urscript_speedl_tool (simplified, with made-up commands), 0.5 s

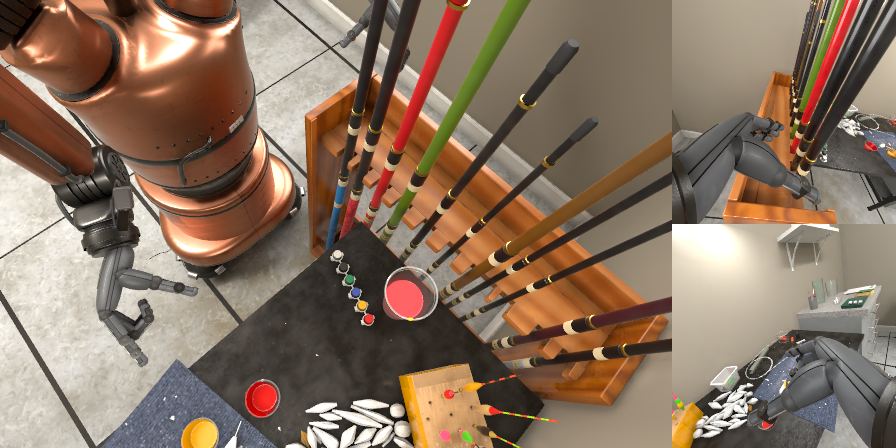R -192 500 61, 80 39 -45, -48 -2 -88, 61, tips 13 -11 103, 13 89 104, 5 37 67, -9 34 60. L 85 477 512, -44 51 -74, -89 -15 42, 81, tips 13 10 103, 18 -89 104, 3 -89 105, -11 -90 102. Camera 748, 5 92 38, 100 -5 0

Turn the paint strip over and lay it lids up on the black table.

right: speedl(in_tool([-0.030, -0.056, 0.030, 0.04, -0.06, -0.03]), a=5)
right: rq_move(144)
right: set_thumb([0.001, 0.035, 0.003])
right: set_index([0.000, -0.036, 0.003])
right: set_middle([-0.001, 0.002, -0.007])
right: set_ring([0.000, 0.001, -0.008])
left: speedl(in_tool([0.000, 0.000, 0.000, 0.00, 0.00, 0.00]), a=5)
left: rq_move(0)
left: set_thumb([0.000, 0.000, 0.000])
left: set_index([0.000, 0.000, 0.000])
left: set_middle([0.000, 0.000, 0.000])
left: set_ring([0.000, 0.000, 0.000])
